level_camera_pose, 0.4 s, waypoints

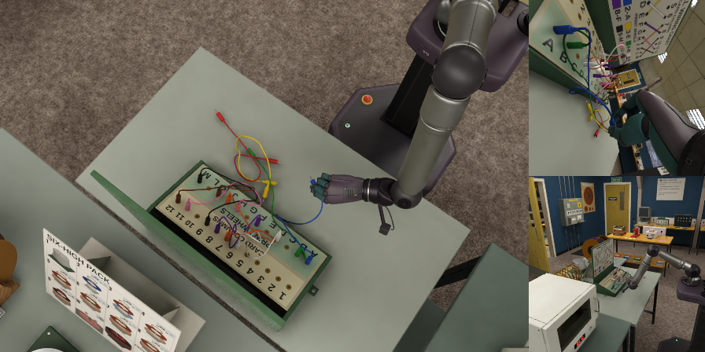R 134 1261 397, -53 70 48, -85 -42 -33, 1, tips 15 35 124, 16 58 126, 7 45 64, -10 43 56, -22 42 52. Base. Camera 2192, -1 95 32, 100 1 0
R534815349447570548415458467001t500500500i500500500m500500500r500500500l500500500 B500500500

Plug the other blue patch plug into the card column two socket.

R530808332432572484435431469000t501510497i502489497r500499500l501500499
